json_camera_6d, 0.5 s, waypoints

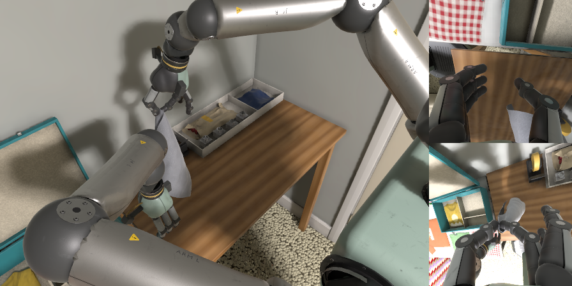R -141 -87 805, -33 62 71, 78 -25 58, 0, tips 0 -11 144, 23 78 145, 0 6 144, -23 78 145. L -158 216 867, -3 68 73, -72 -52 46, 49, tips 0 34 145, 23 -33 147, 0 -32 147, -23 -33 147. Base. Camera 886, -3 -72 -69
{"right": {"position": [-0.141, -0.087, 0.805], "rotation": [-0.537, -0.743, 0.400, 0.776, -0.249, 0.579], "gripper": 0.000, "thumb": [0.000, -0.011, 0.144], "index": [0.023, 0.078, 0.145], "middle": [0.000, 0.006, 0.144], "ring": [-0.023, 0.078, 0.145]}, "left": {"position": [-0.158, 0.216, 0.867], "rotation": [-0.697, 0.507, -0.507, -0.716, -0.524, 0.461], "gripper": 0.049, "thumb": [0.000, 0.034, 0.145], "index": [0.023, -0.033, 0.147], "middle": [0.000, -0.032, 0.147], "ring": [-0.023, -0.033, 0.147]}, "base": [0.000, 0.000, 0.000]}

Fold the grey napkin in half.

{"right": {"position": [-0.127, -0.067, 0.825], "rotation": [-0.595, -0.718, 0.360, 0.734, -0.303, 0.608], "gripper": 0.000, "thumb": [0.000, -0.003, 0.140], "index": [0.023, 0.077, 0.145], "middle": [0.000, -0.004, 0.140], "ring": [-0.023, 0.078, 0.145]}, "left": {"position": [-0.158, 0.216, 0.868], "rotation": [-0.697, 0.507, -0.508, -0.716, -0.523, 0.461], "gripper": 0.049, "thumb": [0.000, 0.035, 0.145], "index": [0.023, -0.033, 0.147], "middle": [0.000, -0.033, 0.147], "ring": [-0.023, -0.033, 0.147]}, "base": [0.000, 0.000, 0.000]}
